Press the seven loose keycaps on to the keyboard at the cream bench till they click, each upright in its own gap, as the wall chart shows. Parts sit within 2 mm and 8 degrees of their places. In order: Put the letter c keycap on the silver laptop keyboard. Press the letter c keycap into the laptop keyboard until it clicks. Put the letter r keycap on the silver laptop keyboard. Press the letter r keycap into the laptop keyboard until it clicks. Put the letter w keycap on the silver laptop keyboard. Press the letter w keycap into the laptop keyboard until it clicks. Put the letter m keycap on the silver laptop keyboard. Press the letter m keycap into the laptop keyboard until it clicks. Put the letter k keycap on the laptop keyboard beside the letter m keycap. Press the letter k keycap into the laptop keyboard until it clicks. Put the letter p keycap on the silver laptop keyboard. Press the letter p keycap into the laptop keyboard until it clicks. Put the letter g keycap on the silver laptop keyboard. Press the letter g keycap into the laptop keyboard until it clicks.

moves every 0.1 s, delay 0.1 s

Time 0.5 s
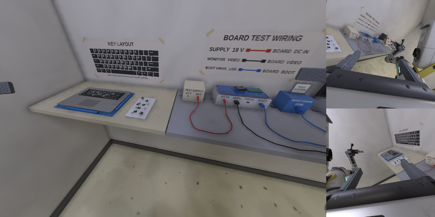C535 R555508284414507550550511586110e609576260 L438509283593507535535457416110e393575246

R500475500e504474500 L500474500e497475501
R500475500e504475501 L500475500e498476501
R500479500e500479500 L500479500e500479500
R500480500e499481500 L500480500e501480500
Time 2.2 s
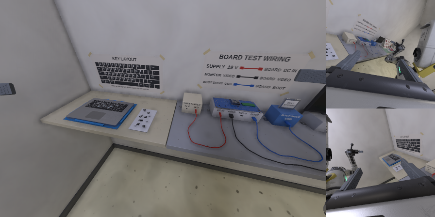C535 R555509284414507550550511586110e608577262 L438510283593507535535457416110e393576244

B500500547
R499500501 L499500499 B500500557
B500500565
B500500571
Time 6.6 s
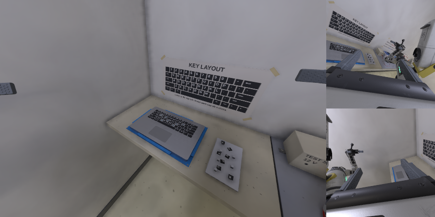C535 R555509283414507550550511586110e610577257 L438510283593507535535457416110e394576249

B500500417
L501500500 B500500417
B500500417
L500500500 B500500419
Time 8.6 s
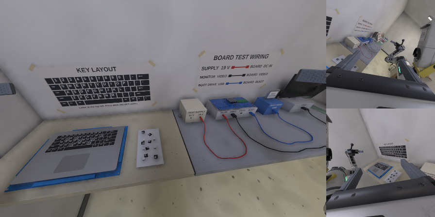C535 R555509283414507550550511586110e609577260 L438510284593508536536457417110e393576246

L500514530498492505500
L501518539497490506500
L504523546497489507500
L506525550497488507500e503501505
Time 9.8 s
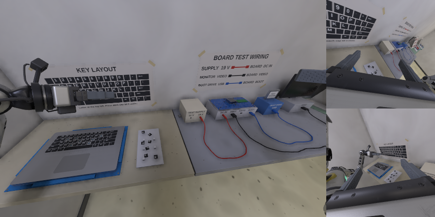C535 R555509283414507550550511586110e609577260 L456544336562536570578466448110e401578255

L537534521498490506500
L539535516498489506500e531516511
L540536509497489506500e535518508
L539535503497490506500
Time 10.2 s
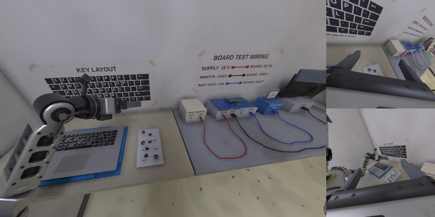C535 R555509283414507550550511586110e609577260 L472559343547544576588472462110e414584260

L531528497498491505500
L522521494499493504500
L519517493499494503500e514506500
L520515493499495503500e485484514
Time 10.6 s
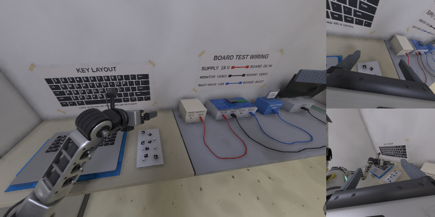C535 R555509283414507550550511586110e609577260 L483569341535549580593477473110e423589260

L518513491499495503500e458453531
L511513489498495503500e453433538
L507514488497495503500e467427537
L506514489497494503500e485433533
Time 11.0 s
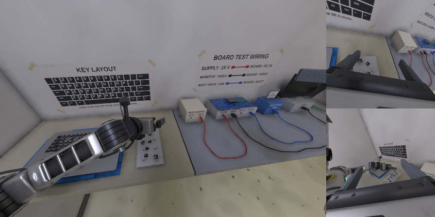C535 R555509283414507550550511586110e609577260 L490574336527551581596481480110e408565274

L506514490498494503500e501449527
L507515485497493504500e515465524
L506520473496489507500e528481523
L505521463496486509500e537492522
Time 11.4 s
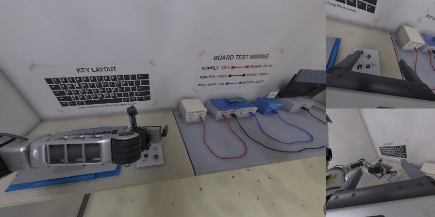C535 R555509283414507550550511586110e609577260 L492581329513556582599487493110e413549285

L500517461496486509500e537496518
L494512466496488508500e531492514
L492508474497491506500e522489510
L494505483498493504500e515492507
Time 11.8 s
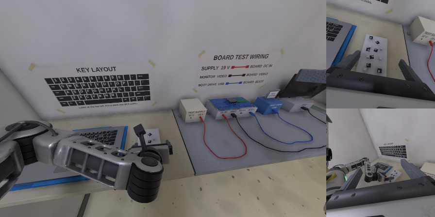C535 R555509283414507550550511586110e609577260 L491587315493559580599498510110e426546291

L497502492e508497503
Le502499501
hold
hold
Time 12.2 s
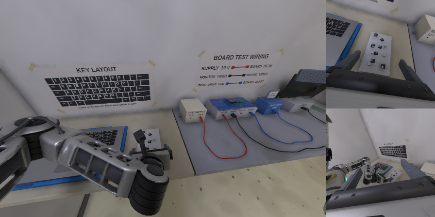C535 R555509283414507550550511586110e609577260 L490587313489560579599500514110e428545292

hold
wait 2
L497502501498499500460e498497500
L494505503497497500460e497493501
L490510506495494499460e496493500
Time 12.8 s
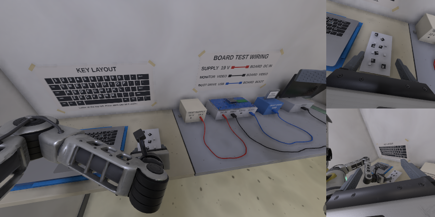C535 R555509283414507550550511586110e609577260 L489588314488562578599500516070e427544292

L488516507494493499460e494493500
L489517506494494499500e496489501
L492514505496496499500e498490501
L496507502498498499500e499492501
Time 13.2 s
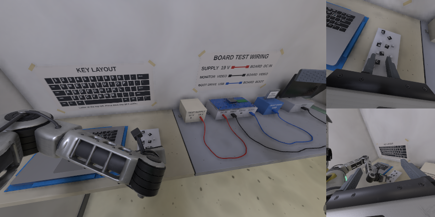C535 R555509283414507550550511586110e609577260 L484595316482568572597500524030e426540292

hold
hold
L500500500
hold
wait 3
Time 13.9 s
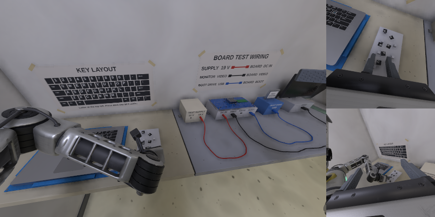C535 R555509283414507550550511586110e609577260 L484595316482568571597500524030e426539292

L500509500e505499501
L500517500e507495503
L500514500e507494503
L500507500e505494502
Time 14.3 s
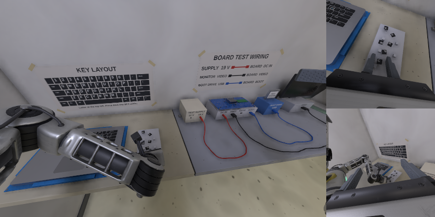C535 R555509283414507550550511586110e609576260 L484600316482568571597500524030e428537293

L500503500
hold
hold
L500500500500500500483
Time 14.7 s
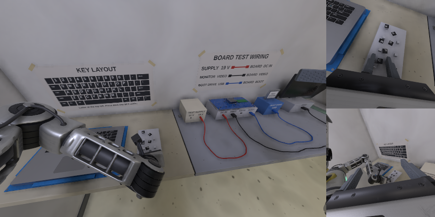C535 R555509283414507550550511586110e609577260 L484601316482568571597500524030e428537293

hold
hold
hold
L500498500500500500497
L500491500
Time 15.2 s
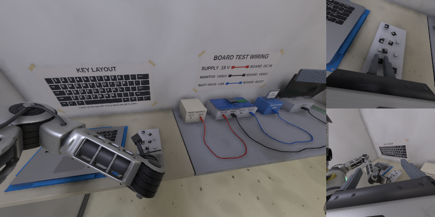C535 R555509283414507550550511586110e609577260 L484601316482568571597500524015e428537293

L499484500
L493483501
L484486502
L471489504500501500500
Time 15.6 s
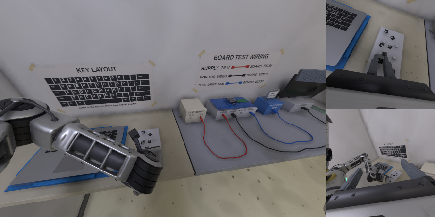C535 R555509283414507550550511586110e609577260 L481594317482568571597500524015e424533292

L460492506e458483483
L451493507500502500500e449482474
L447494507e444485466
L444496507500502500500e447487459
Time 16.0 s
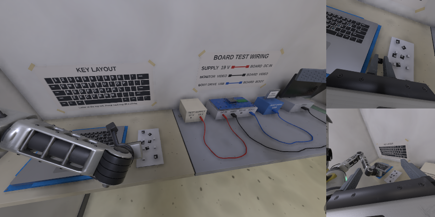C535 R555509283414507550550511586110e609577260 L461591320484568571598500522015e403526282

L444497507500502500500e450489453
L444498507500502500500e454492448
L444499508500502500500e458501443
L444500508500502500500e463512439
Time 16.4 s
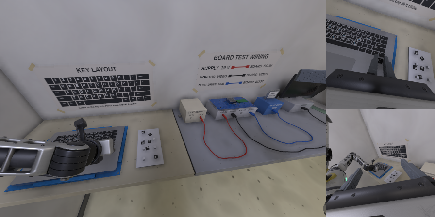C535 R555509283414507550550511586110e609577260 L437590323486568572598500519015e383523260

L443502507500502500500e471514440
L443502507e480510447
L444503507500502500500e487509454
L448506507e491508463
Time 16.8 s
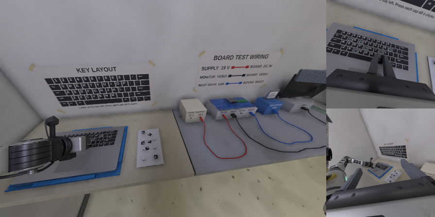C535 R555509283414507550550511586110e609577260 L413591326489568572599500516015e374528237

L454507506500502501500e496505474
L467509504e498502486
L478509503
L489507501
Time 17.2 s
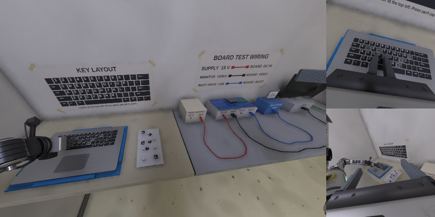C535 R555509283414507550550511586110e609577260 L398595329490568572599500514015e372530230

hold
hold
hold
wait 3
L500504501
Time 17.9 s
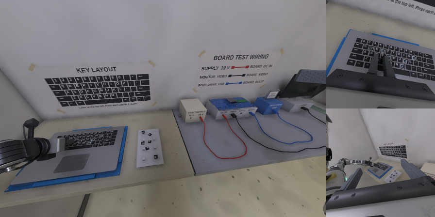C535 R555509283414507550550511586110e609577260 L397596329489568572599500514015e372530230

L501507501
L501506501
L500503501500500499506
hold
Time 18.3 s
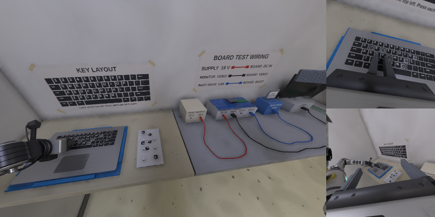C535 R555509283414507550550511586110e609577260 L397598329490568572599500514020e372530231

hold
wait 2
L500497500
L500495500
L500496500
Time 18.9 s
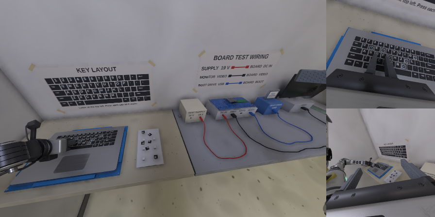C535 R555509283414507550550511586110e609577260 L397597329490568572599500514021e372530231

hold
hold
L500500500500500500479
hold
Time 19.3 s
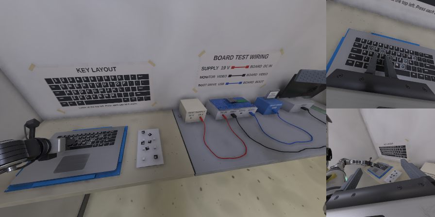C535 R555509283414507550550511586110e609577260 L397596329490568572599500514016e372530231

hold
hold
hold
L500504499
L501508499
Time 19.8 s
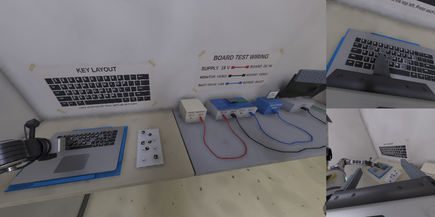C535 R555509283414507550550511586110e609577260 L397597329490568572599500514000e372530231

L501511499
L500512498
L499512497499500500500
hold
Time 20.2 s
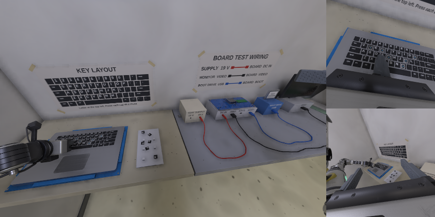C535 R555509283414507550550511586110e608577261 L398598329490567574599500514000e372531231

L499512498
hold
L499510497
L498502497
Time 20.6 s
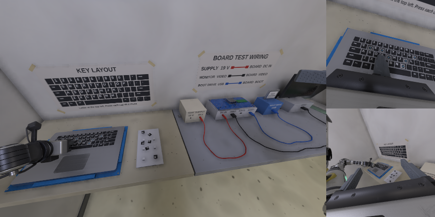C535 R555509283414507550550511586110e608577261 L398598329490566574599500514000e372531231

L499493498
L506487501
L516484502500501500523
L530488502500502500500
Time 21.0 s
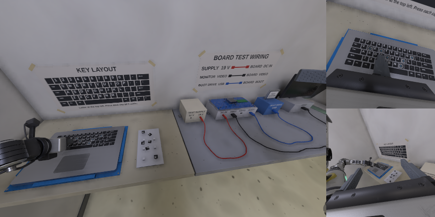C535 R555509283414507550550511586110e609577260 L401594329490568573599500513000e372530231

L540490503500503500500
L550493504500503500500
L555495504500503500500e509498540
L558498504500504500500e515496545
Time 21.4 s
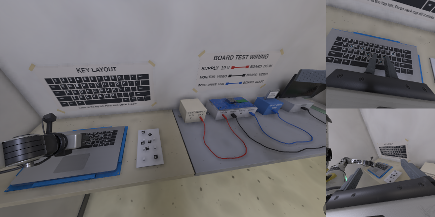C535 R555509283414507550550511586110e609577260 L421591330493568573600500509023e375530243

L558498504500504500500
L558500504499504500500
L558500504500503500500e528503548
L557501504500503500500e533504547
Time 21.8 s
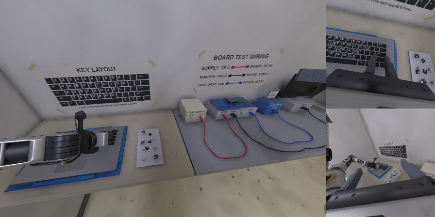C535 R555509283414507550550511586110e609577260 L446590332497568573600500504023e385530263

L557502504500504500500e537506544
L558504505500504500500e539507541
L557505504500504500500e542508537
L553505504500503500500e541508531
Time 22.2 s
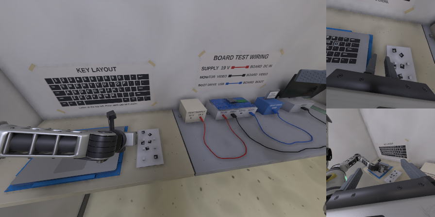C535 R555509283414507550550511586110e609577260 L470592333501568573600500499023e402533281

L546507503500503500500e537508524
L535508502
L523509501500502500500
L512506501
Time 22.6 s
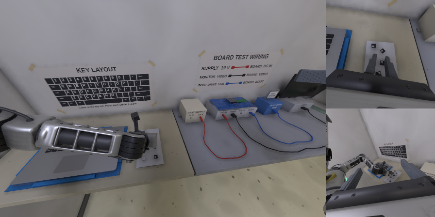C535 R555509283414507550550511586110e609577260 L486595334503568573600500496023e415536288

hold
hold
hold
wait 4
L500509499
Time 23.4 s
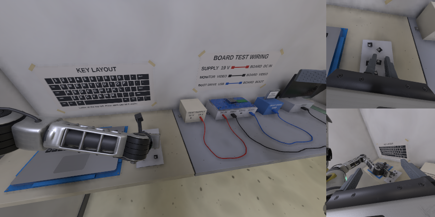C535 R555509283414507550550511586110e609577260 L487595334504568573600500495023e416537289

L500517499500501500500
L501515500
L500507501
L500503500
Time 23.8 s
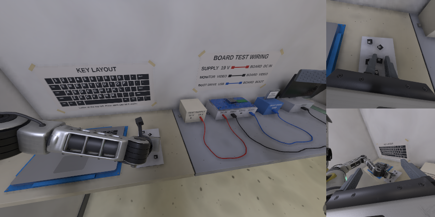C535 R555509283414507550550511586110e609577260 L487600334504568573600500494023e416540288

hold
hold
L500500500500500500490
hold
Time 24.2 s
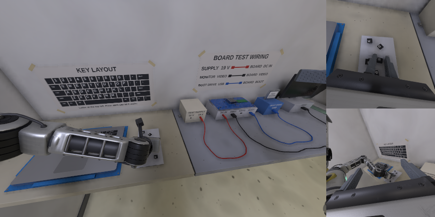C535 R555509283414507550550511586110e609577260 L487601334504568573600500494022e416540288

hold
hold
L500498500500500500497
L500491500
L499484500e496489500
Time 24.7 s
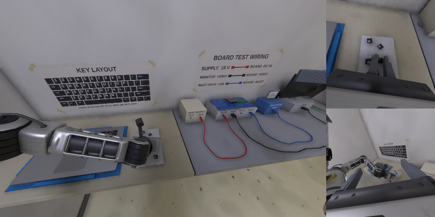C535 R555509283414507550550511586110e609577260 L487600334504568573600500494015e416540288

L492483500e492485498
L484486500500499500500
L471490501500498500500
L459491502500497500500
